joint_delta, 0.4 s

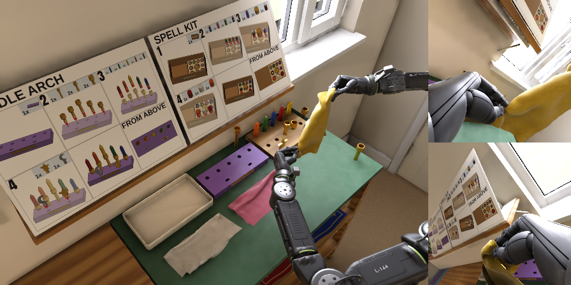R joints 97 39 -77 109 56 -28 128, 539 55 410, 0 99 -14, 100 0 0, 0, tips 12 36 104, 19 42 106, 3 40 106, -11 38 102, -24 40 92. L joints 58 72 -64 106 164 -21 2, 539 188 241, 0 -100 -8, -100 0 0, 0, tips 8 -39 102, 18 -42 105, 3 -49 107, -11 -44 102, -24 -47 92. Torso joints 650. Base. Camera 120 905 1091, 53 -45 -72, -65 -76 0

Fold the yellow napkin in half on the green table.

R500500500500500501500500t508539472i496476486m503486491r500500500l500500500 L498500501500501499498512t505512503i500490501m501498498r500493500l501494500 B500500500
